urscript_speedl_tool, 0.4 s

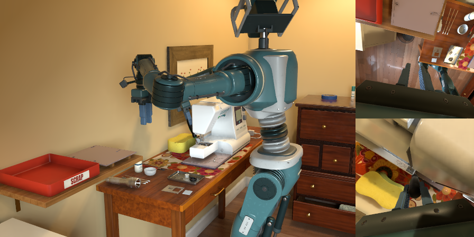R 59 433 1911, 32 95 -2, 25 -10 -96, 25. L -120 284 1293, 0 100 0, 51 0 86, 23. Base. Camera 1382, 0 21 98, 100 2 0

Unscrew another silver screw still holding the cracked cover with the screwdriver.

speedl(in_tool([0.000, -0.001, -0.001, -0.01, 0.01, 2.08]), a=5) # right
rq_move(254) # right
speedl(in_tool([0.000, 0.000, 0.000, 0.00, 0.00, 0.00]), a=5) # left
rq_move(201) # left
set_base([0.000, 0.000, 0.000])
